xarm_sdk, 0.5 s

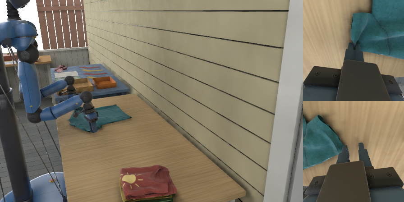R 383 -278 35, 11 2 -99, 26 -97 0, 26. L 333 206 26, 7 -2 -100, -29 -96 0, 4. Base. Camera 141 -1859 753, 36 88 -33, 92 -39 -3
right.set_servo_cartesian([382.9, -277.9, 35.0, 179.8, -6.2, 14.9])
right.set_gripper_position(237)
left.set_servo_cartesian([332.5, 206.0, 25.8, 179.9, -3.9, -16.7])
left.set_gripper_position(35)
base.move(0.0, 0.0, 0.0)

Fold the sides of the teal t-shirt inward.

right.set_servo_cartesian([413.5, -246.2, 72.7, 178.8, -8.8, 9.1])
right.set_gripper_position(291)
left.set_servo_cartesian([332.4, 206.2, 25.9, 179.9, -3.9, -16.8])
left.set_gripper_position(14)
base.move(0.1, 0.0, 0.0)
